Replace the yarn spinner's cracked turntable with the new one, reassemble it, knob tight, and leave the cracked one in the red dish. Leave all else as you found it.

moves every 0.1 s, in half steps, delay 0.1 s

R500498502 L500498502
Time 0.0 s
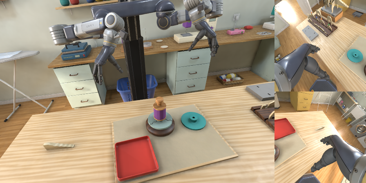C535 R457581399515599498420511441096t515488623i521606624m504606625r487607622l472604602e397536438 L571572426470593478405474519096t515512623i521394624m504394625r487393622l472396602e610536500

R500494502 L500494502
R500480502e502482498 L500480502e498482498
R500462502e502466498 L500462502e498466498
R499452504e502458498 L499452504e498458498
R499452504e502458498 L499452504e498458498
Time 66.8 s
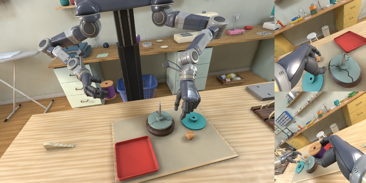C535 R456586379592534482481500402045t514517624i524577625m507578626r490543556l478541551e356558465 L530611363469594485482510598029t515484624i515423625m507456574r490460565l479461559e595553454

L484496532497468520500
L484496532497468520500
Rt506544484 L482496532497470520500
L482496532495470520500e477556525
L482496532496470518500
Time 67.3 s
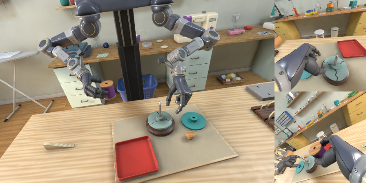C535 R456586379592534482481500402045t514517624i524577625m507578626r490543556l478541551e356558465 L525610371458586470452507587032t515485624i515420625m506456574r490460566l478461560e592571463

L484498530498470518500
L487498526498476516500
L490496519499484510500
L495498511499490506500
hold
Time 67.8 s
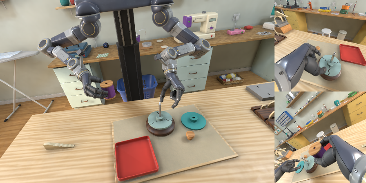C535 R456586379592534482481500402045t515516624i524577625m507577626r490543556l478541551e356558465 L521609377455578457431500572032t515485624i515420625m506456574r490460566l478461560e584585469

hold
hold
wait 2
L494504497t500497500i500502500
L489512491t500493500i500506500m500500499r500500499l501500499
L482522482t500498500i500501500m500500501r500499500l501500500e485506478
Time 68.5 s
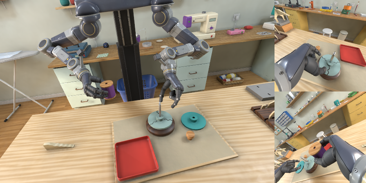C535 R456586379592534482481500402045t515516624i524577625m507577626r490543556l478541551e356558465 L520610377455578456430500572030t515484624i515421625m506456574r490460566l478461560e583585468

L475528477t500494500i500505500m500500499r500500499l500500499e479508473
L473530476t500499500i500501500m500500501r500500501l500500501e477510473
L477528479t500495500i500506500m500500499r500500499l500500499e479510477
L482524486t500502500i500499500m500500501r500500501l500500501e482508484
L489518491
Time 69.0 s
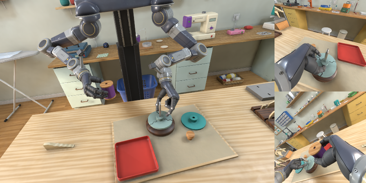C535 R456586379592534482481500402045t515516624i524577625m507577626r490543556l478541551e356558465 L514617371455578457430500572023t515479624i515426625m506456574r490460566l479461559e578587462

L493512495
Rt506544484 L496506498
hold
hold
Lt500496500i500503500
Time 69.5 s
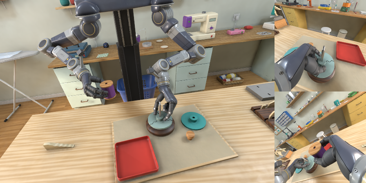C535 R456586379592534482481500402045t517516624i524577625m507577626r490543556l478541551e356558465 L512620369455578456430500572026t515481624i515425625m506456575r490460566l478461560e576589461

Lt500495500i500504500
Li500504500
Lt500496500i500504500
Lt500497500i500504500
Lt499500500i500504500
Lt500498500i500502500m500500499l501500499
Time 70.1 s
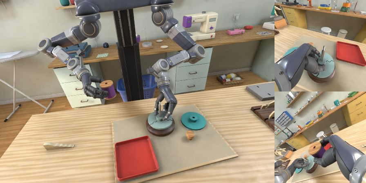C535 R456586379592534482481500402045t517516624i524577625m507577626r490543556l478541551e356558465 L512620369455578456430500572019t515477624i515430625m506456575r490460566l478461560e576588461

Lt500494499i500506499m500500498r500500498l501500498
L500500502t501489498i501509498m500500497r500500497l501500497
Li501510497m500500497
Rt503544484 Lt501488497i501511497m500500497r500500497l501500497
Lm500500497r500500497
Lm500500497l500500498
Lm500500497r500500497l500500498
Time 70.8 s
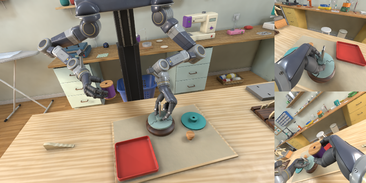C535 R456586379592534482481500402045t517516624i524577625m507577626r490543556l478541551e356558465 L512620369455578456430500572016t515475624i515431625m506456570r490460562l479461556e576589461

hold
Lm500500497r500499497l500499498
L502494502
L502486502m500500497r500499498l500499498
L500474500
L500462502i502511498m500499498r499499498
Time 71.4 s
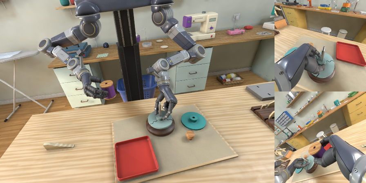C535 R456586379592534482481500402045t517516624i524577625m507577626r490543556l478541551e356558465 L512619369455578456430500572016t515475624i515431625m506456565r490459558l479460553e576588461

L500448502e508482481
L502438502m500499499r499499499l500499499e509476475
L502432502e508474473
L500430502e506474470
L500432502e504474470
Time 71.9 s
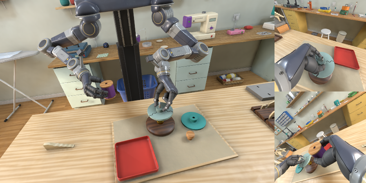C535 R456586379592534482481500402045t517516624i524577625m507577626r490543556l478541551e356558465 L512605369455578456430500572017t515475624i515431625m506455563r490458556l478458551e578583455

L502440502e504474472
L500454502e503480480
L498470500e500486484
L491484491
L483494478
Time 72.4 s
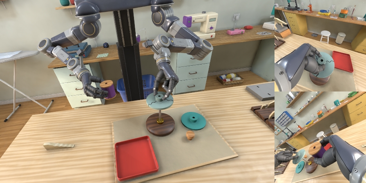C535 R456586379592534482481500402045t517516624i524577625m507577626r490543556l478541551e356558465 L512591368455578456430500572017t515475624i515431625m506455563r490458556l478458551e579577449

Rt502544484 L469498458
L455502442e460482447
L448508435498502500500e455478444
L448514433
L450528435500502500500
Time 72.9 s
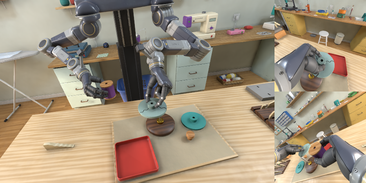C535 R456586379592534482481500402045t515516624i524577625m507577626r490543556l478541551e356558465 L500592353455578457431500573017t515475624i515431625m506455563r490458556l478458551e567573434

L451542439
L455550440498502502500e447498471
L457554442e445496473
L459554446498502500500e443496475
L464556453e442498478
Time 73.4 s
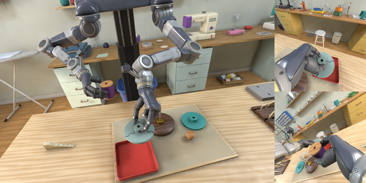C535 R456586379592534482481500402045t515516624i524577625m507577626r490543556l478541551e356558465 L488603337454578458432500573017t515475624i515431625m506455563r490458556l478458551e555572427

L476556467
L486554482
L495542493
Rt505544484m499477492 L500528500
L504512502
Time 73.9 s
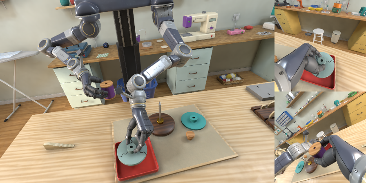C535 R456586379592534482481500402045t515516624i524577625m507577626r490543556l478541551e356558465 L481618329454578458433500574017t515475624i515431625m506455563r490458556l478458551e544574425

hold
hold
hold
hold
L502504502
L502514502
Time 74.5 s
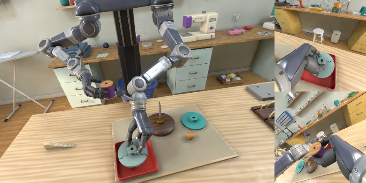C535 R456586379592534482481500402045t515516624i524577625m506577626r490543556l478541551e356558465 L481619329454578457433500574017t515475624i515431625m506455563r490458556l478458551e544574425

L501524504
L503530504
L504530502
L502524502e494500499
L502514502
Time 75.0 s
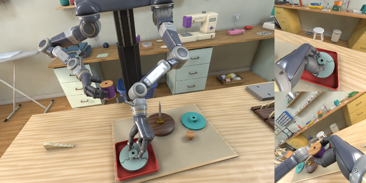C535 R456586379592534482481500402045t515516624i524577625m506577626r490543556l478541551e356558465 L482627329454578458433500574017t515475624i515431625m506455563r490458556l478458551e542577426

L502506502
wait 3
Lt501492498i501509498r500499500
Lt500497500i500503500
Lt500501500i500499500r500501500
Lt500502500i500498500r500501500
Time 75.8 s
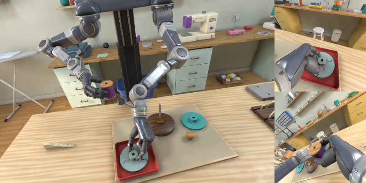C535 R456586379592534482481500402045t515516624i524577625m506577626r490543556l478541551e356558465 L482629329454578457433500574018t516475624i515430626m506455563r490458556l478458551e542577426

Lt500503500i500497500
Lt500504500i500496500
Lt500508500i500493500m500501505r500500503l500501504
Li500494500m500501506r500501503l500501503
Lm500500506r500501507l501502506
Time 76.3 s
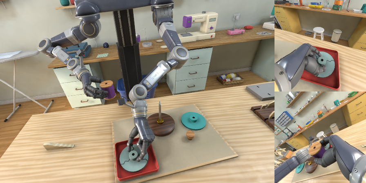C535 R456586379592534482481500402045t515516624i524577625m506577626r490543556l478541551e356558465 L482629329454578457433500574027t516482624i515424626m506456565r490459558l478459553e542577426

Lm500500506l500501503
Lm500500505l500500503
Lm500501504r500500502l500500502
Lr500500502
L502496502m500500501r500500502
Ll501500501
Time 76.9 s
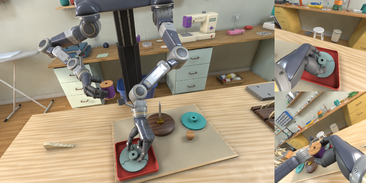C535 R456586379592534482481500402045t515516624i524577625m506577626r490543556l478541551e356558465 L482629329454578457433500574031t516485624i515421625m506457574r490460564l478460558e542577426

L502494502
L502492502
L502488502
L503480504
L511460511
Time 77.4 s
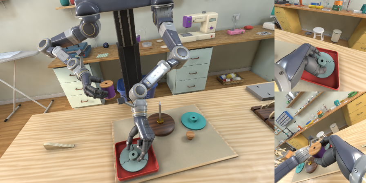C535 R456586379592534482481500402045t515516624i524577625m506577626r490543556l478541551e356558465 L482627329454578457433500574031t516485624i515421625m506456574r490460566l479460559e543576426

L520438517
R501498504 L527420524e544484502
L531408526500498500500e548476500
Rt506544484i498478495 L533400526500496500500e542474499
L531398524500496502500e535472496
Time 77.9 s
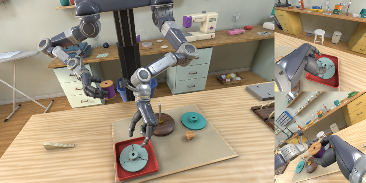C535 R456586379592534482481500402045t515516624i524577625m506577626r490543556l478541551e356558465 L487610333454578457432500573031t516485624i515421625m506456574r490460566l479460559e552573427

L533404526500496502500e534472498
L540416531500494500500e536478505
L557444542498492500500e544494520
L572470554498490502500e554510537
L581488561498488504500e558522550
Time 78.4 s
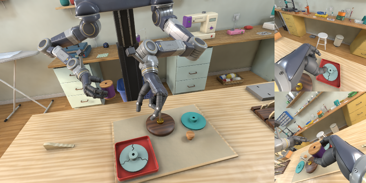C535 R456586379592534482481500402045t518516625i524577625m506577625r490543556l478541551e356558465 L498587341456577454428501569031t516485624i515421625m506456574r490460566l479460559e563568429

L587498564498488502500e559526560
Rt502544484 L588500566498488502500e556528570
L588500566498486502500e551526575
L588502566500486502500e546526579
L586502566500488502500e542526584
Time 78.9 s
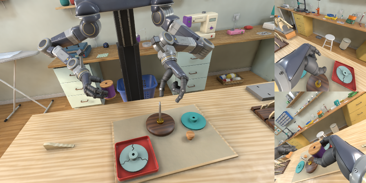C535 R456586379592534482481500402045t517516624i524577625m506577625r490543556l478541551e356558465 L522585358461575447420501560031t516485624i515421625m506456574r490460566l479460559e579575446

L585504563498488502500e535524589
L583510561498486502500e526522594
L572530554500488502500e512528596
L559552544500492500500e500532595
L546576534498494500500e488534593
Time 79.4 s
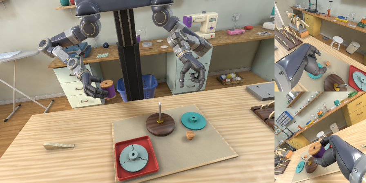C535 R456586379592534482481500402045t516516624i524577625m506577625r490543556l478541551e356558465 L545588375466573441413500550031t516485624i515421625m506456574r490460566l479460559e587582472

L535592527498494500500e479534586
L531596524500494500500e474526575
L527590524e477518566
L522568519500498502500e484510546
L515544512e490506527
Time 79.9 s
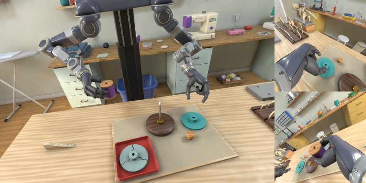C535 R456586379592534482481500402045t516516624i524577625m506577625r490543556l478541551e356558465 L555612382469573439411500546031t516485624i515421625m506456574r490460566l479460559e582590495

L507520507500498500500e495502509
L501506504
hold
hold
hold
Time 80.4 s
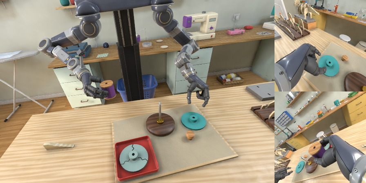C535 R456586379592534482481500402045t516516624i524577625m506577625r490543556l478541551e356558465 L557618383469572438411500545031t516485624i515421625m506456574r490460566l479460559e580591499

L497504496t500497500i500503500
L494510487t500492499i501508499m500500498r500500498l500500499
L489520476t500497500i500503500m499500500r500500501l500501500
L486528468t499501500m500500501r500500501
L484532468t499502501r500500501l500500501
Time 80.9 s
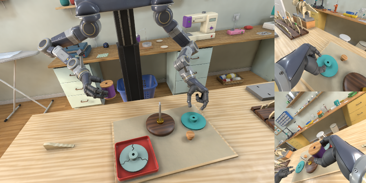C535 R456586379592534482481500402045t516516624i524577625m506577625r490543556l478541551e356558465 L555623378469573439411500545025t516481624i516426625m506456574r490460566l479461559e577594494

L485528474
L488522480
L492518487
L495512491
L497506496e501498490
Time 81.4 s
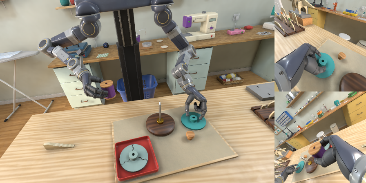C535 R456586379592534482481500402045t516516624i524577625m506577625r490543556l478541551e356558465 L552629373469573438411500545027t515482625i515425625m506456574r490460566l478461559e573597489

Le505496495
hold
L500500502
Lt500494500i500505500
hold
Lt500494500i500505500
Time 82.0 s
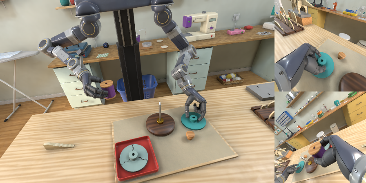C535 R456586379592534482481500402045t516516624i524577625m506577625r490543556l478541551e356558465 L551629372469572438411500545023t515479625i515427626m506456574r490460566l478461559e574597488

Lt500495500i500505500
Lt500500499i500505500
Lt500497499i500503499
Lt501492498i501507498m500500498r500500498l501500499
Lt501487497i501509497m500500497r500500497l501500497
Rt502544484i498478495 Lt501487497i501510497m500500497
Lm500500497r500500497l501500497
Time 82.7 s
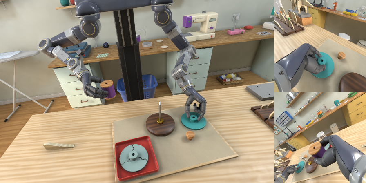C535 R456586379592534482481500402045t516516624i524577625m506577625r490543556l478541551e356558465 L551630372469573438411500545017t515475624i515431625m507456572r490460564l479461558e574597488

Lt501489498i501511498m500500497r500500497l501500498
Lm500500497l500500498
Lm500500497r500500497l500500498
L502494502
L502488502m500500497r500499497l500499498
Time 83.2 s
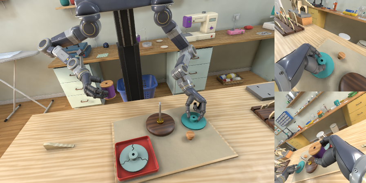C535 R456586379592534482481500402045t515516624i524577625m506577625r490543556l478541551e356558465 L551629372469572438411500545017t515475624i515431625m507456567r490460560l479461554e574596488

L500472502
L498452502m500500497r500499498l500499498
L494432501500504500500e525482481
L484418500500510500500e534472472
L472412498500516500500m500499498r500499499l500499499e535468464
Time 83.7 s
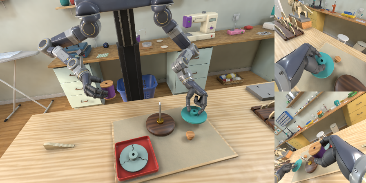C535 R456586379592534482481500402045t515516624i524577625m506577625r490543556l478541551e356558465 L550615372467573440412500548017t515475624i515431625m507456564r490459557l478459552e579593484

L460410497500520500500e534466458
L452414496500522500500e530462453
L448418497500524500500r499499499e527460449
L442432497500522500500e517466446
Rt505544484 L430454495500518500500e501478442
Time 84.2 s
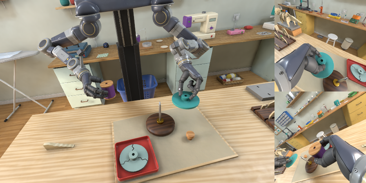C535 R456586379592534482481500402045t515516624i524577625m506577625r490543556l478541551e356558465 L538594371457573447423500563017t515475624i515431625m507455562r490458556l478458551e586584474

L420476494498514500500e486490440
L416492493498510502500e475498440
L426502495500506502500e472502448
L444504497500504500500e475502460
L462504499e481504475
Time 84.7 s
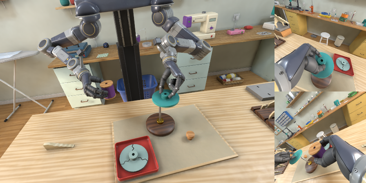C535 R456586379592534482481500402045t516516624i524577625m506577625r490543556l478541551e356558465 L515590369451573452430500571017t515475624i515431625m507455562r490458556l478458551e580582456

L480502501
L492500503
hold
hold
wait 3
L502500502
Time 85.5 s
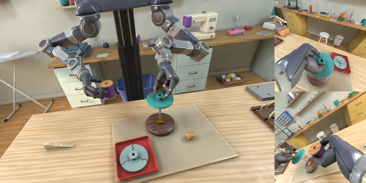C535 R456586379592534482481500402045t516516624i524577625m506577625r490543556l478541551e356558465 L512591369451573452430500571017t515475624i515431625m507455562r490458556l478458551e579582454

L502504502
L502508500
L502510500
L502516502
L499520504
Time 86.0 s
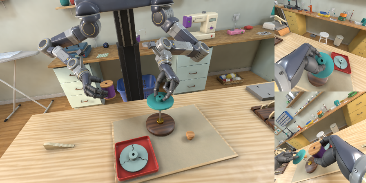C535 R456586379592534482481500402045t516516624i524577625m506577625r490543556l478541551e356558465 L512594368451573452430500571017t515475624i515431625m507455562r490458556l478458551e578584456

L499522504
L502526502e500506512
L502536502e500510516
L502544502e495516522
L502554502e493520525
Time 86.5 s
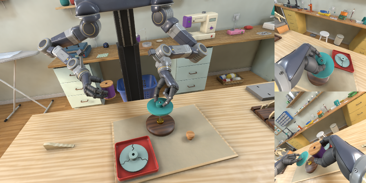C535 R456586379592534482481500402045t516516624i524577625m506577625r490543556l478541551e356558465 L512601369451573452430500571017t515475624i515431625m507455562r490458556l478458551e578586459

L502558502e493520525
L502558502t500489497r500499500e491520523
L502554502e491516521
L502544502e492512517
L502532502e495508511
